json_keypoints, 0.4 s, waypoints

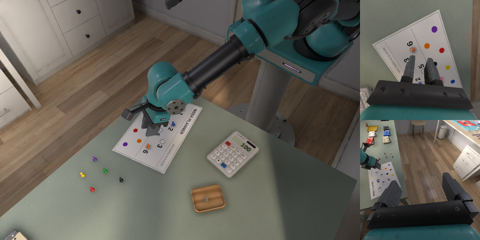R 501 -287 296, 93 -13 -34, -6 -98 20, 94. L 809 -7 70, 36 -10 -93, -26 -97 0, 24. Camera 1040 419 710, -40 -47 -79, -73 68 -4
{"right": {"points": [389.6, -271.6, 337.2, 504.9, -231.2, 285.0, 498.0, -342.6, 307.9]}, "left": {"points": [765.9, 4.8, 181.8, 803.2, -28.4, 70.5, 814.6, 14.5, 70.4]}}

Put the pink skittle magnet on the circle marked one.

{"right": {"points": [389.5, -271.6, 337.2, 504.8, -231.2, 285.0, 497.9, -342.6, 307.9]}, "left": {"points": [672.0, -58.7, 173.2, 701.6, -94.6, 60.4, 718.4, -53.5, 60.5]}}
